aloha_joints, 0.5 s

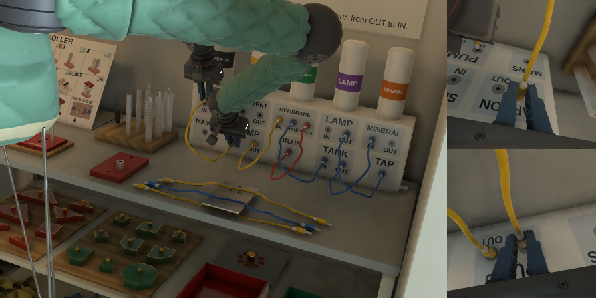R joints 86 13 -123 93 32 -38 84, 801 160 902, 52 38 -76, -59 81 0, 14. L joints 94 47 -116 116 -121 75 -67, 736 242 1027, 31 22 -93, -58 81 0, 13. Torso joints 857. Base. Camera -172 -1197 1535, 53 77 -37, 84 -53 9
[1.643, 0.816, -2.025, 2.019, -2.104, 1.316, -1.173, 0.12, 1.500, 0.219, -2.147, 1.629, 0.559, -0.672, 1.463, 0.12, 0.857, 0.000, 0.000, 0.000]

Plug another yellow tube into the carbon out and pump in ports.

[1.642, 0.816, -2.025, 2.017, -2.104, 1.314, -1.174, 0.00, 1.502, 0.187, -2.146, 1.571, 0.602, -0.645, 1.433, 0.00, 0.857, 0.000, 0.000, 0.000]
